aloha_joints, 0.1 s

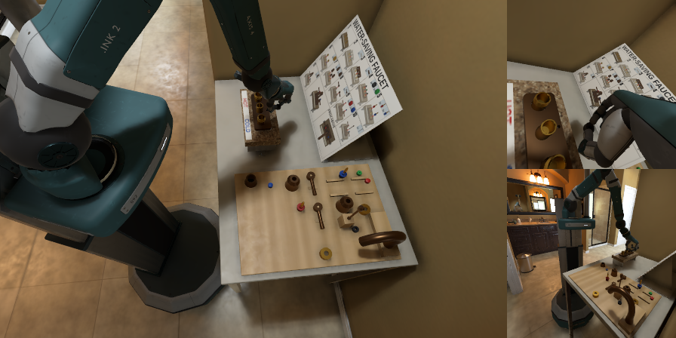R joints -54 47 116 -20 -1, 357 436 131, 1 0 -100, 58 82 1, 6, tips 18 32 107, 18 60 109, 7 44 65. Torso joints 818. Base. Camera 408 -140 772, -10 46 -88, 97 26 2
[-0.945, 0.816, 2.029, -0.354, -0.011, 0.06, 0.018, 0.032, 0.107, 0.018, 0.060, 0.109, 0.007, 0.044, 0.065, 0.818, 0.000, 0.000, 0.000]

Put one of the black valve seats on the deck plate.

[-1.048, 0.815, 2.018, -0.336, 0.000, 0.00, 0.018, 0.033, 0.105, 0.019, 0.056, 0.106, 0.006, 0.045, 0.066, 0.818, 0.000, 0.000, 0.000]
